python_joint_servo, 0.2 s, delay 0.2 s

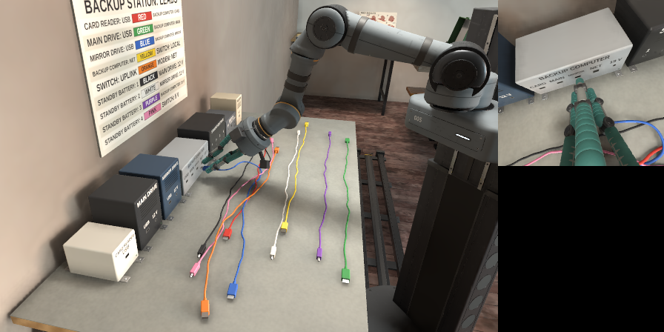R joints -30 80 69 97 -4 -42 -12, 615 -342 52, 60 -47 -65, -32 -88 35, 20. Torso joints 834. Base. Camera 900 618 552, -35 -82 -45, -92 39 1
arm.servo_j([-0.532, 1.394, 1.207, 1.692, -0.064, -0.736, -0.204])
arm.gripper.move(0.020)
torso.move(0.834)
base.move(0.000, 0.000, 0.000)

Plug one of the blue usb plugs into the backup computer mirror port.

arm.servo_j([-0.505, 1.355, 1.221, 1.650, -0.067, -0.702, -0.206])
arm.gripper.move(0.000)
